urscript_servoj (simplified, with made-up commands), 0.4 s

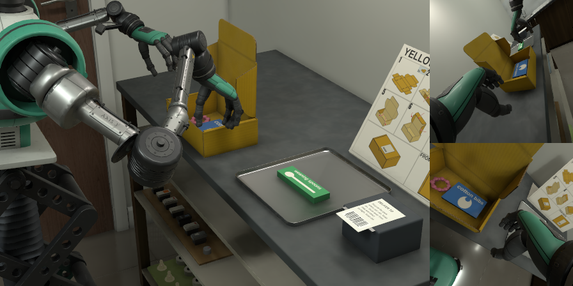R joints 49 46 -40 123 48 -100 50, 453 -165 939, -22 0 -98, 98 1 -22, 58, tips 15 10 124, 21 83 125, 4 83 126, -12 83 122, -27 86 109. L joints 15 59 -6 111 104 -58 -49, 474 214 946, 19 -36 -91, -42 81 -40, 55, tips 15 -12 125, 21 -82 126, 4 -82 125, -12 -83 122, -27 -84 109. Torso joints 250. Base. Camera -211 -1598 1679, 38 81 -45, 90 -44 -3
right: servoj([0.8504, 0.8088, -0.6896, 2.1389, 0.8304, -1.7461, 0.8758])
right: rq_move(101)
right: set_thumb([0.015, 0.010, 0.124])
right: set_index([0.021, 0.083, 0.125])
right: set_middle([0.004, 0.083, 0.126])
right: set_ring([-0.012, 0.083, 0.122])
right: set_little([-0.027, 0.086, 0.109])
left: servoj([0.2692, 1.0245, -0.1130, 1.9309, 1.8160, -1.0125, -0.8526])
left: rq_move(108)
left: set_thumb([0.015, -0.012, 0.125])
left: set_index([0.021, -0.082, 0.126])
left: set_middle([0.004, -0.082, 0.125])
left: set_ring([-0.012, -0.083, 0.122])
left: set_little([-0.027, -0.084, 0.109])
set_torso([0.250])
set_base([0.000, 0.000, 0.0000])

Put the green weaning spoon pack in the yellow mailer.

right: servoj([0.7543, 1.0048, -0.5419, 1.9805, 0.9222, -1.4882, 0.6100])
right: rq_move(100)
right: set_middle([0.004, 0.084, 0.126])
right: set_ring([-0.012, 0.084, 0.122])
left: servoj([0.2700, 1.0242, -0.1148, 1.9301, 1.8149, -1.0128, -0.8523])
left: set_index([0.021, -0.083, 0.126])
set_base([0.000, 0.000, -0.0004])
